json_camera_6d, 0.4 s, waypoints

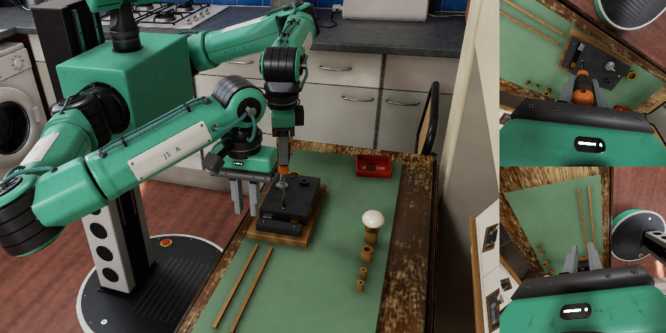R -5 74 850, 6 86 51, -95 -11 30, 19. L 75 -26 1042, 5 86 51, 3 -51 86, 31. Base. Camera 1469, -5 -86 -51
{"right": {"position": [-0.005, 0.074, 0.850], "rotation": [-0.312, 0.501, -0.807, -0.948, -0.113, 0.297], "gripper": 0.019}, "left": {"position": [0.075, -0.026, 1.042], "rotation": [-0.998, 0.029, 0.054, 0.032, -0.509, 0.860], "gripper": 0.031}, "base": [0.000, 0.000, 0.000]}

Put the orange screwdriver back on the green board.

{"right": {"position": [-0.006, 0.075, 0.850], "rotation": [-0.313, 0.500, -0.807, -0.948, -0.113, 0.297], "gripper": 0.019}, "left": {"position": [0.077, -0.053, 1.036], "rotation": [-0.997, 0.057, -0.043, -0.064, -0.460, 0.886], "gripper": 0.000}, "base": [0.000, 0.000, -0.001]}
